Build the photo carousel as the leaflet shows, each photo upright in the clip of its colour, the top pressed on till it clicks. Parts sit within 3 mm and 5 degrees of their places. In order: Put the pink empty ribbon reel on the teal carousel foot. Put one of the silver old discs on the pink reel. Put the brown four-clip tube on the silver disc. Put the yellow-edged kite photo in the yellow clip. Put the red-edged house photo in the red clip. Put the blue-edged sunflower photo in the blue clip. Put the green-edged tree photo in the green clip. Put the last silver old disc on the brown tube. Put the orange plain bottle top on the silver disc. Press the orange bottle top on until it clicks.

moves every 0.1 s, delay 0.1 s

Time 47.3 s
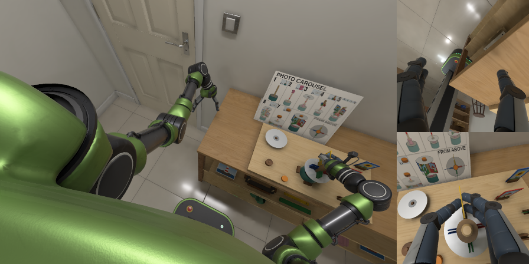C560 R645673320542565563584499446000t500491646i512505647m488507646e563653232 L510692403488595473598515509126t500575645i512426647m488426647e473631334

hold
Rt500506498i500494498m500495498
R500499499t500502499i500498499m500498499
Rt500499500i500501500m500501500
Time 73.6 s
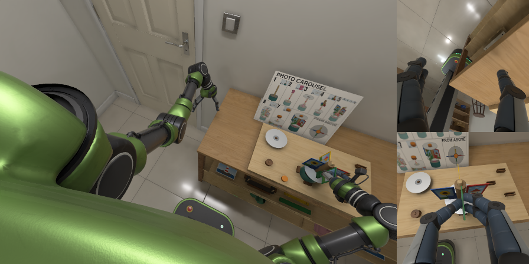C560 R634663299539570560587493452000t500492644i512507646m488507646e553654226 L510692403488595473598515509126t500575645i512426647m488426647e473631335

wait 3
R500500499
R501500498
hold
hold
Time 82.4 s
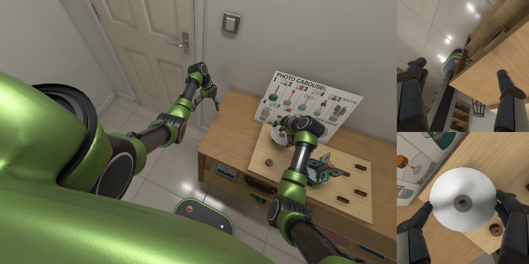C560 R611689358517598508539501408111t500435646i512564646m488562647e570646260 L510692403488595472598515509126t500575645i512426647m488426647e473631334

R522441466500504500500
R525444461499504500500
R527449457499504500500
R530455453499504500500
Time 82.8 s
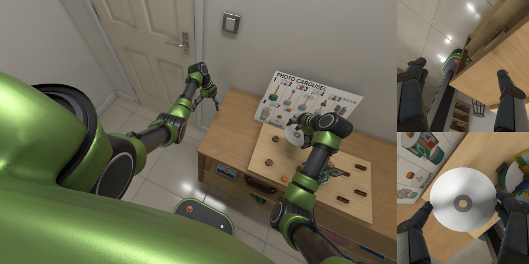C560 R618670347518598507535501406111t500435646i512564646m488562647e572647257 L510692403488595472598515509126t500575645i512426647m488426647e473631334

R532462449500504500500
R535472445499505500500
R536483443499505500500
R535497443499505500500
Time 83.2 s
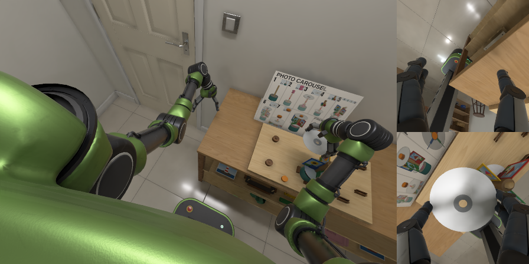C560 R629658330518598506530501405111t500435646i512564646m488562647e576647253 L510692403488595472598515509126t500575645i512426647m488426647e473631334

R531507447500505500500
R524513457500505500500
R516513469
R509509482
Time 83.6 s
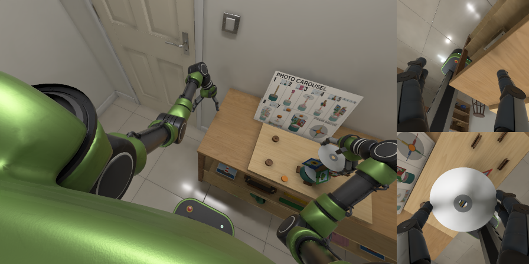C560 R639660314518598506524501403111t500435646i512564646m488562647e576649246 L510692403488595473598515509126t500575645i512426647m488426647e473631334

R503504491
hold
hold
hold
R499503499500500499500
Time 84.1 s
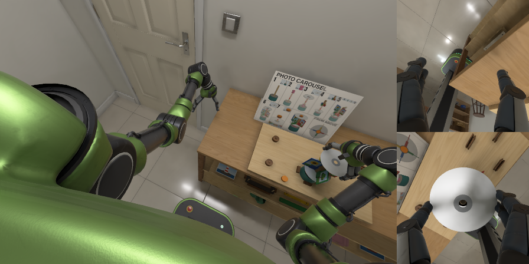C560 R640662310518598505524501403111t500435646i512564646m488562647e575650243 L510692403488595473598515509126t500575645i512426647m488426647e473631334

R498507499501500498500
R498510499
R499511499
R499512499
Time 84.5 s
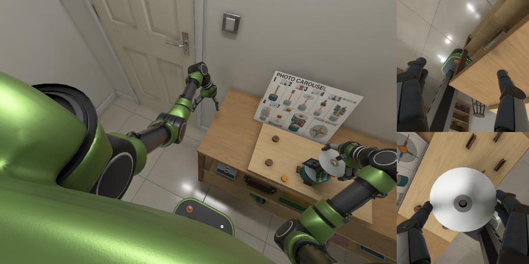C560 R640664311520598506524501403111t500435646i512564646m488562647e574650242 L510692403488595473598515509126t500575645i512426647m488426647e473631334

R499511499
R500507499
hold
R500501499
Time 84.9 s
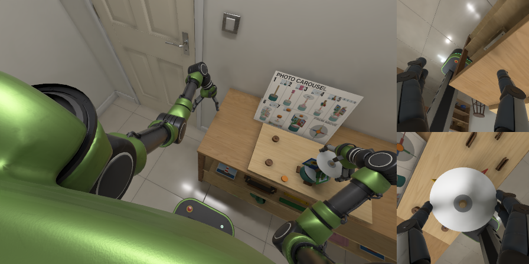C560 R640667310520598506524501403111t500435646i512564646m488562647e572651241 L510692403488595473598515509126t500575645i512426647m488426647e473631334

R499500499
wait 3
R499498499t500506501i500494501m500496501
R499495499t500502500i500498500m500499500
R498490498t500499500i500501500m500501500
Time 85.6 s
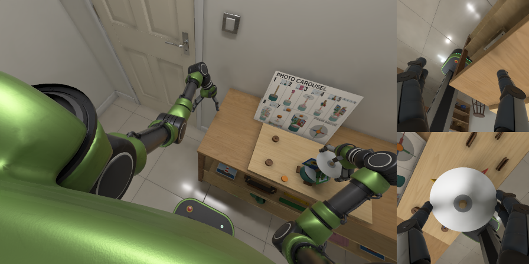C560 R640668310520598506524501403111t500435645i512564646m488562647e572651241 L510692403488595473598515509126t500575645i512426647m488426647e473631334

R497484498t500498500i500502500m500502500
R496481498t500497500i500503500m500503500
R495481498t500496500i500504500m500504500
R496486498t500493500i500507500m500509500
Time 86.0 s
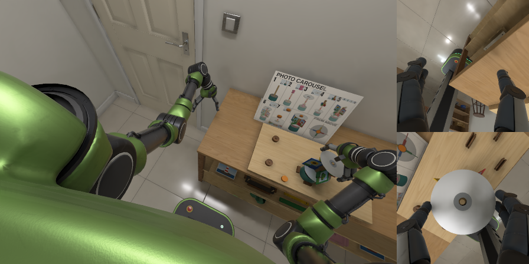C560 R639664310520598506524501403116t500432645i512567646m488565647e573651242 L510692403488595473598515509126t500575645i512426647m488426647e473631334

hold
R499497499
hold
hold
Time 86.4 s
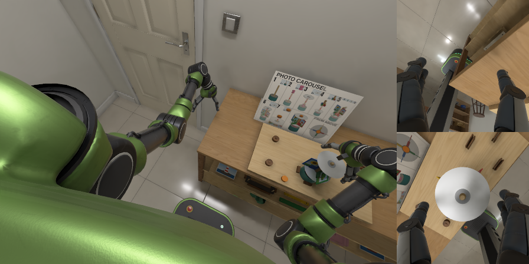C560 R639660310520598506524501403126t500425645i512574646m488574647e574650242 L510692403488595473598515509126t500575645i512426647m488426647e473631334

hold
R492497497500501500500t500508501i500492501m500493500
R483496495500502500500t500513501i500487501m500488500
R468499492500506502500t500512500i500488500m500489500
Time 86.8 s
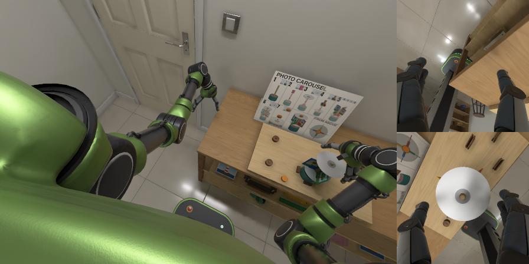C560 R638660310520598506523501403126t500427645i512572646m488572647e574650242 L510692403488595473598515509126t500575645i512426647m488426647e473631334

R457506490500510504500t500510499i500489499m500489499
R448516489500514506500t500510500i500489500m500489500
R445526489500516507500t500512500i500488500m500489500
R447536489500517507500t500512500i500488500m500488500
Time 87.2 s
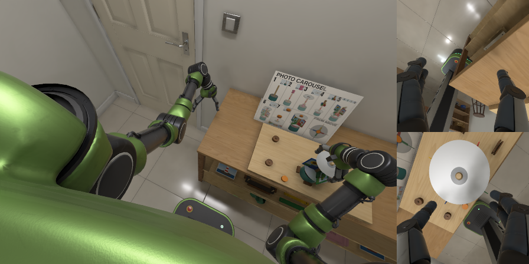C560 R626662307517598504514502401096t500442646i512556647m488556647e565653237 L510692403488595473598515509126t500575645i512426647m488426647e473631334

R451544490500517507500t500511500i500488500m500488500
R459551492500517507500t500501500i500499500m500499500
R468556495500518508500t500505500i500496500m500496500
R482558498500518508500t500501500i500499500m500499500
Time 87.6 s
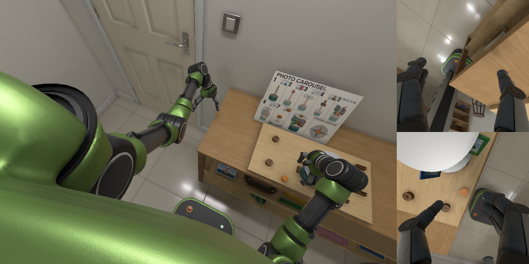C560 R610675305510600501494502400072t500455646i512543647m488544647e553654225 L510692403488595473598515509126t500575645i512426647m488426647e473631334

R494555500500517507500t500504500i500496500m500496500
R504543501500513505500t500503500m500497500
R510530502500509503500m500498500
R509516502t500506499i500495499m500495499
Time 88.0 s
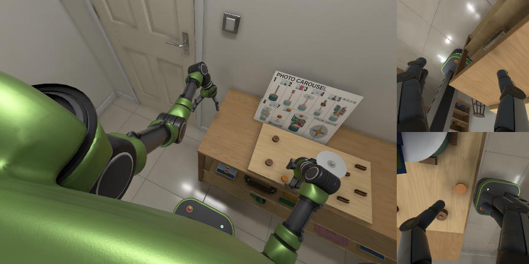C560 R606693305501600500475500403067t500458646i512541647m488542647e549654220 L511692403488595473598515509126t500575645i512426647m488426647e473631335

Rt500502500i500498500m500498500
Rt500499500i500501500
R500500499i500502500m500501500
hold
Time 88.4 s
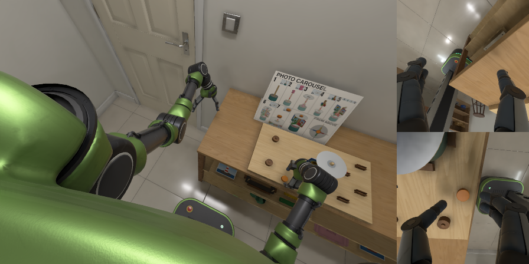C560 R608697305500600500471500404062t500460646i512539647m488539647e549654221 L510692403488595473598515509126t500575645i512426647m488426647e473631334

hold
R500504499t500505500i500495500m500495500
R500509499
R500515499t500505500i500495500m500495500
R500518499t500505500i500495500m500495500
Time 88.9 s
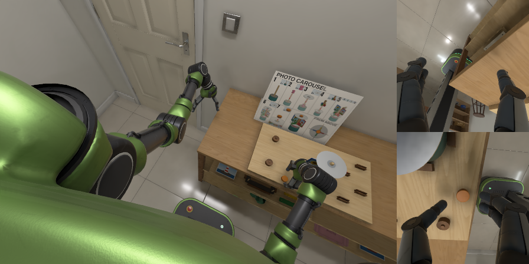C560 R608699305500600500471500404057t500462646i512537646m488537646e549654221 L510692403488595473598515509126t500575645i512426647m488426647e473631334

R500518499t500505500i500495500m500495500
R500514499t500505500i500495500m500495500
R500509499t500505500i500495500m500495500
Rt500505500i500495500m500495500
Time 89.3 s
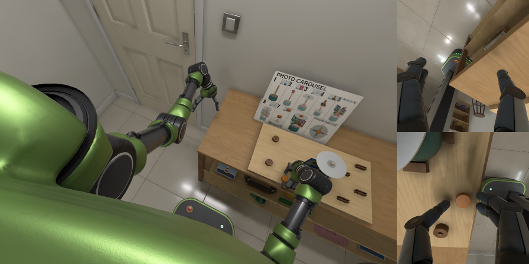C560 R608704305500600500471500404046t500468646i512532646m488531647e549654221 L510692403488595473598515509126t500575645i512426647m488426647e473631334

Rt500505500i500495500m500495500
Rt500505500i500495500m500495500
Rt500505500i500495500m500495500
Rt500505500i500495500m500495500
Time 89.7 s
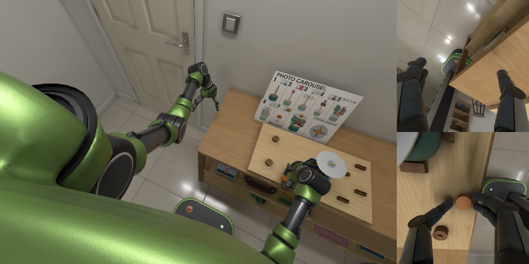C560 R608705305500600500471500404035t500473646i512526646m488525647e549654220 L510692403488595473598515509126t500575645i512426647m488426647e473631334

Rt500506500i500495500m500495500
Rt500506500i500495500m500495500
Rt500506500i500495500m500495500
Rt500501499i500495500m500499500
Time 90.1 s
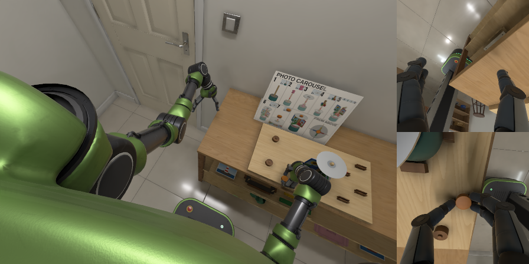C560 R608705305500600500471500404025t500478646i512520647m488520647e549654220 L510692403488595473598515509126t500575645i512426647m488426647e473631334

Rt500504498i500499499m500498499
R500500498t500509497i500496498m500495498
R499494498t500512497i500494498m500493498
R497487497t500509497i500495498m500494498
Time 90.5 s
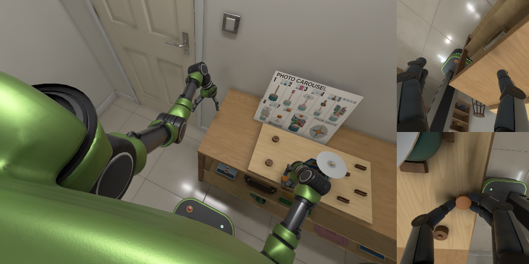C560 R608705305500600500471500404022t500479645i512519646m488519647e549654220 L510692403488595473598515509126t500575645i512426647m488426647e473631334

R492478494t500507498
R486471490m500493498
R479462485
R476453482500499501500
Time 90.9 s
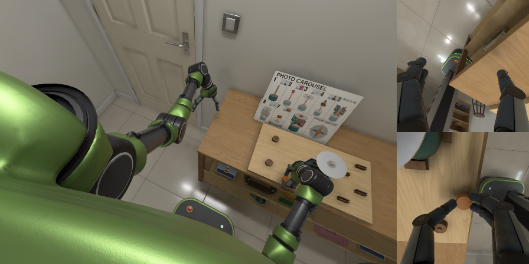C560 R606700304500600500471500404021t500480645i512519646m488520647e548654219 L510692403488595473598515509126t500575645i512426647m488426647e473631334

R479444483
R486440486t500508497i500493498m500492497
R499438494500500500500t500510497i500492498m500491497
R512440501m500490497
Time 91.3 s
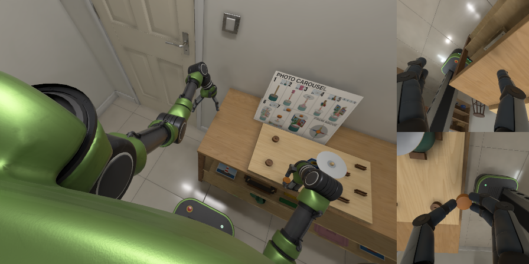C560 R599683299500600500472500404021t500480645i512519646m488519647e545653215 L510692403488595473598515509126t500575645i512426647m488426647e473631335

R527446510
R538455516
R548464521m500491497
R553472523
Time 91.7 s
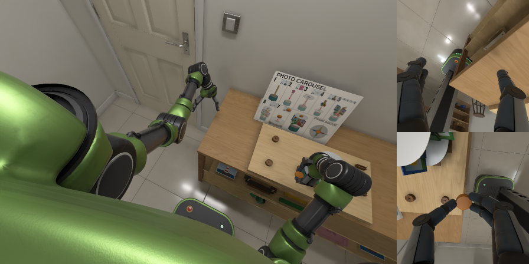C560 R606665301500600500472500404021t500480645i512518646m488519646e554654227 L511692403488595473598515509126t500575645i512426647m488426647e474631335

R557480523
R559486522
R557493518
R553498514
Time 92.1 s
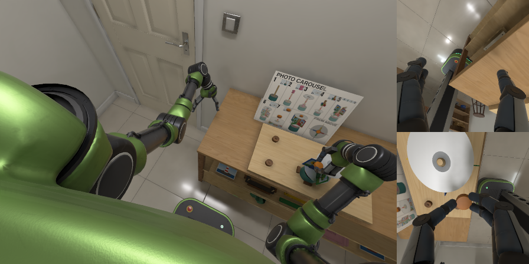C560 R624658308499600500472500404021t500480645i512518646m488519646e569651241 L510692403488595473598515509126t500575645i512426647m488426647e473631334

R542502506
R530504499
R516504495
R507502496
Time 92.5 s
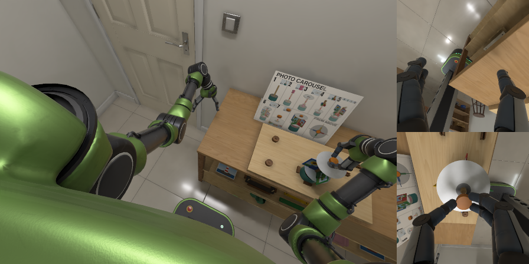C560 R639658311499600500472500404021t500480645i512518646m488519646e578648247 L510692403488595473598515509126t500575645i512426647m488426647e473631334

hold
hold
hold
hold
R499503499499500500500
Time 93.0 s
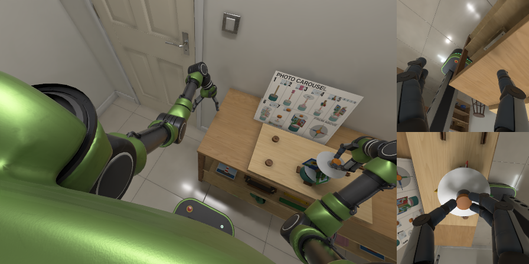C560 R641658311500600500472500404021t500480645i512518646m488519646e579648247 L510692403488595473598515509126t500575645i512426647m488426647e473631334

R498508499498500500500
R498512499
R498514499
R499510499499500500500
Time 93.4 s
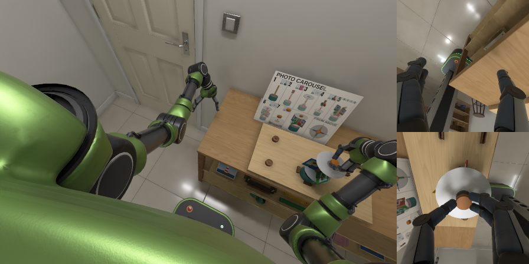C560 R641661311500600498472498404021t500480645i512518646m488519646e578648247 L510692403488595473598515509126t500575645i512426647m488426647e473631334

hold
hold
hold
hold
Rt500505499i500496499m500495499
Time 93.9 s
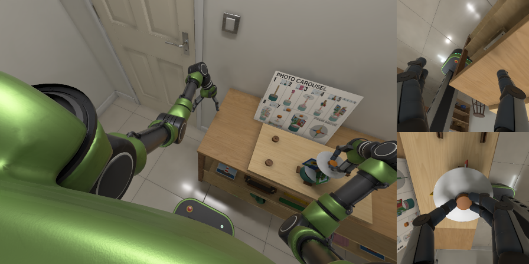C560 R641663311500600497472497404022t500480646i512519646m488519647e578648246 L510692403488595473598515509126t500575645i512426647m488426647e473631334

Rt500501500i500499500m500499500
Rt500499500i500502500m500502500
Rt500497500i500503500m500503500
Rt500496500i500504500m500504500
Rt500494500i500506500m500506500
Rm500504500
hold
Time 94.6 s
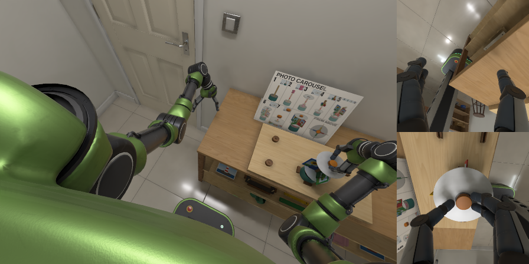C560 R641663311500600497472497404031t500475646i512523647m488524647e578648246 L510692403488595473598515509126t500575645i512426647m488426647e473631334

hold
hold
R500496500
R500490500
R501484503
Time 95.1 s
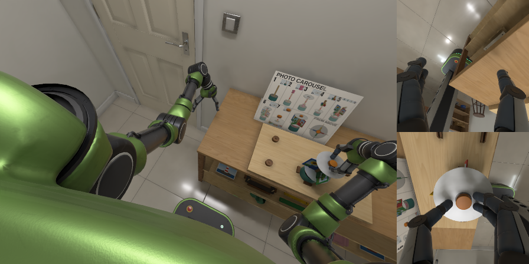C560 R641663311500600497472497404037t500472646i512526647m488526647e578648246 L510692403488595473598515509126t500575645i512426647m488426647e473631334

R501480507501500500500
R503481511502500499500
R503487513
R503493511502500500500
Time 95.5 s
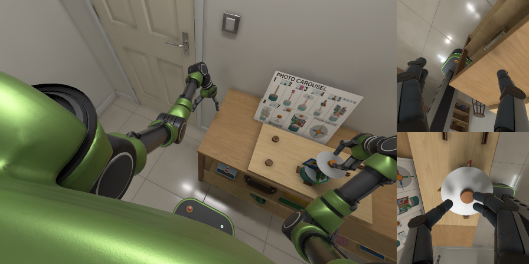C560 R641657313500600499472499404037t500472646i512526647m488526647e580647249 L510692403488595473598515509126t500575645i512426647m488426647e473631334

R502497507
R501499503501500500500
R500499500
R499499499
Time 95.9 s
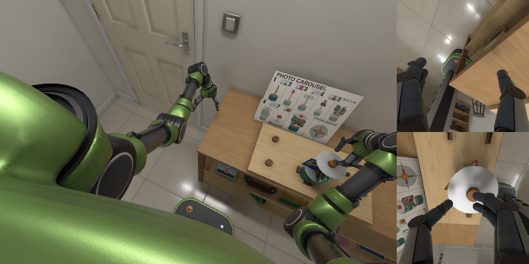C560 R642656316500600500472500404037t500472646i512526647m488526647e582646251 L510692403488595473598515509126t500575645i512426647m488426647e473631334

hold
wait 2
Rt500504501i500499501m500500501
Rt500520502i500501505m500500504
Rt500540499i500489507m500489507
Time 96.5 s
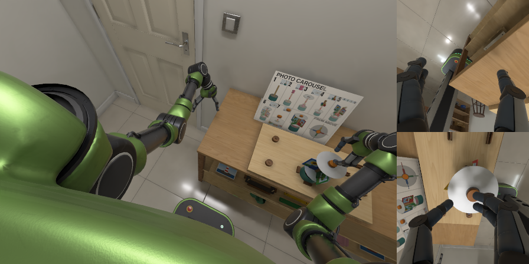C560 R642656316500600500472500404034t500475646i512526647m488526648e582646250 L510692403488595473598515509126t500575645i512426647m488426647e473631334

Rt500555488i500484507m500484507
Rt500549481i500483504m500484504
hold
Rt500519488m500487498
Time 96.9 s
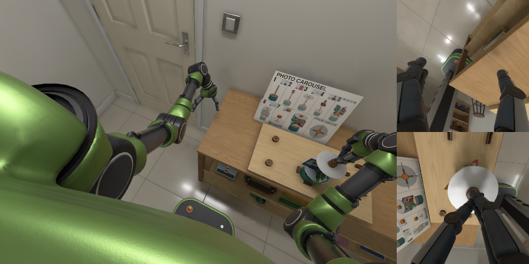C560 R642656316500600500472500404000t500520644i512522657m488522657e582646250 L510692403488595473598515509126t500575645i512426647m488426647e473631334

Rt500516489i500488498m500488498
Rt500515489i500487498m500489499
R500501498
R500503497i500489499
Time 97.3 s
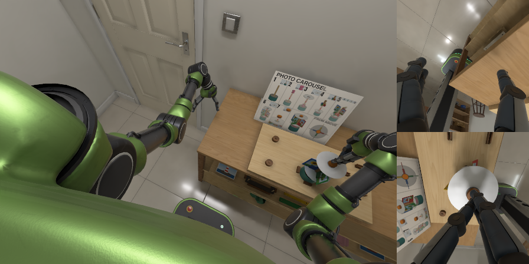C560 R642656316500600500472500404000t500520644i512522657m488523658e582646251 L510692403488595473598515509126t500575645i512426647m488426647e473631334

R500506497t500516487m500492499
R500508497t500516487i500491499m500493499
R500509498t500516486i500492499
R500511499m500491499
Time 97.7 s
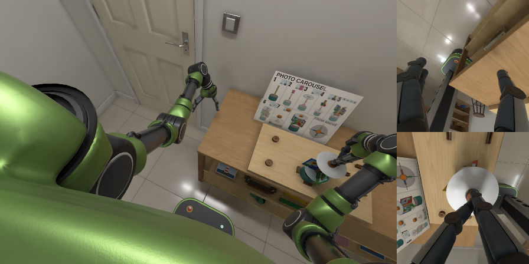C560 R642658315500600500472500404000t500520643i512523658m488523658e581646250 L510692403488595473598515509126t500575645i512426647m488426647e473631334

R500515499m500489499
R500518499t500516487m500488499
R500520499t500516486m500489499
Rt500516486m500485498
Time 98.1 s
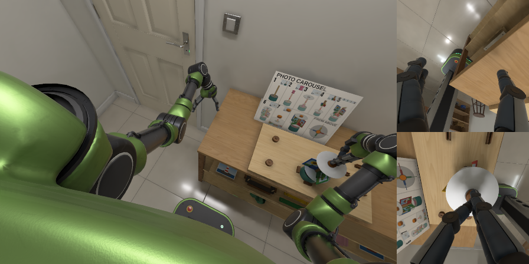C560 R643659316501600499472500404000t500519643i512523658m488522658e582647250 L511692404488595473598515509126t500575645i512426647m488426647e474631335

R500516499i500493499m500484498
R500511499t500517485i500492499m500483497
R500505499t500517485i500493499m500483496
R500500499i500494499m500481496
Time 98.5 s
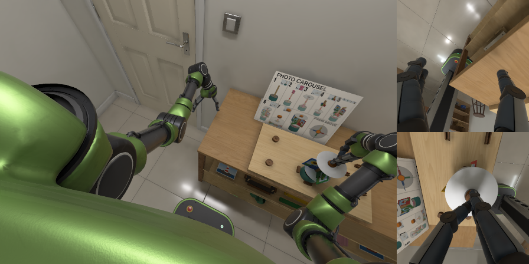C560 R644659316500600498472498404000t500518643i512522658m488522658e583646251 L511692404488595473598515509126t500575645i512426647m488426647e475631336

R500492499t500516485i500495500
R500484500t500516485m500477495
R497477499502499498500m500489498
R494475498501498496500t500516485m500497500
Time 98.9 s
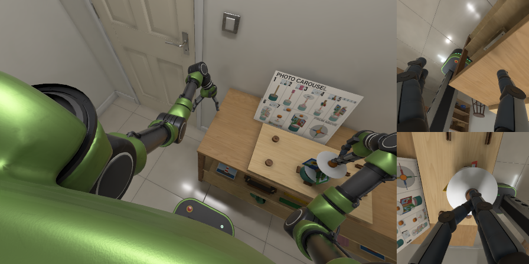C560 R642656315500600499472499404000t500518641i512521658m488517657e582646250 L510692403488595472598515509126t500575645i512426647m488426647e473631334

R488478498500496492500t500516485i500497500m500498500
R482482498499494487500t500515485m500499500
R474487498498492483500m500496500
R467491497498491480500t500515486
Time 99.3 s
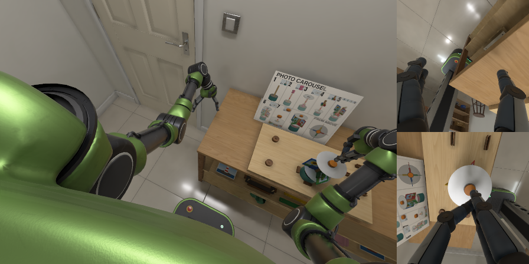C560 R639649315510600499477502403000t500518640i512522658m488521658e581646251 L510692403488595473598515509126t500575645i512426647m488426647e473631334

R460494497498490479500
R455497496498489478500t500513488m500497500
R454499495498489478500t500516486m500498500
R454502495498489478500
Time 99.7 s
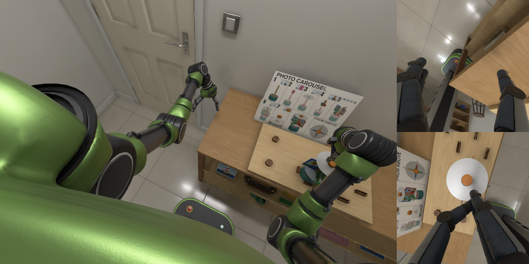C560 R627647314534594499489503401000t500518640i512522658m488521658e569651245 L510692403488595473598515509126t500575645i512426647m488426647e473631334

R459503495498490478500
R464503496498490479500
R472502496498491482500t500515487
R479501497499493486500
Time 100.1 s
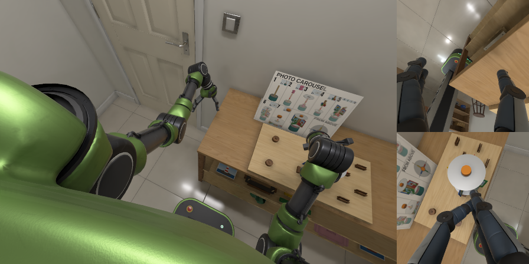C560 R614648314556583502501502400000t500518640i512522658m488521658e557654233 L510692403488595473598515509126t500575645i512426647m488426647e473631334

R487501497499495491500
R493500498t500515488
R497500499500499498500
R499500499
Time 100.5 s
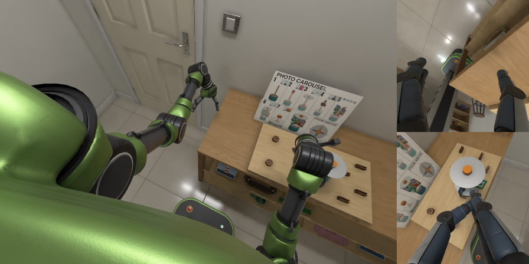C560 R610648313564577504507500400000t500518640i512522658m488521658e553654226 L511692403488595473598515509126t500575645i512426647m488426647e473631335

Rt500515488m500497499
Rt500515489i500496499
Rt500512491i500494498m500494498
Rt500501499i500505500m500505500
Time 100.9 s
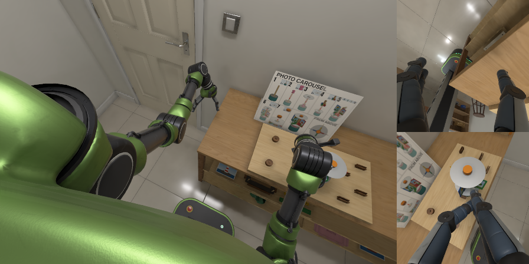C560 R610648313564576505507500400000t500519640i512523658m488520657e553654225 L510692403488595473598515509126t500575645i512426647m488426647e473631334

Rt500475511i500524499m500527500
Rt500441515i500545493m500546495
Rt500413505i500550490m500544492
Rm500534490
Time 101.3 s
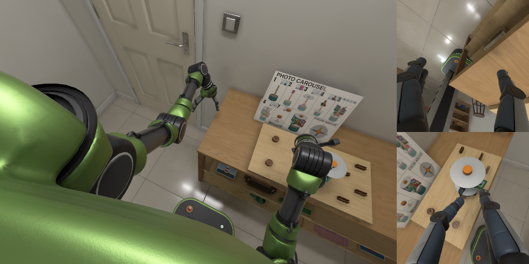C560 R610648313564576505507500400053t500480655i512549656m488552656e553654225 L510692403488595473598515509126t500575645i512426647m488426647e473631334

Ri500519493m500518494
Rt500483493i500514494m500508496
hold
Rt500496498i500508496m500501499
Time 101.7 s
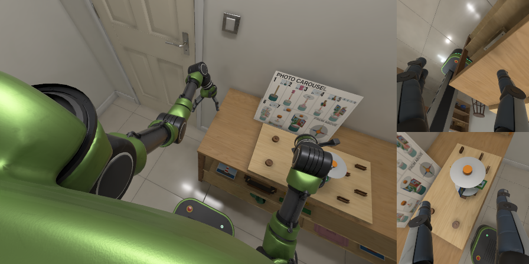C560 R610648313564576505507500400126t500425647i512574648m488575648e553654225 L510692403488595473598515509126t500575645i512426647m488426647e473631334

Ri500504497
Ri500502499
Rt500501500
Rm500499500
hold
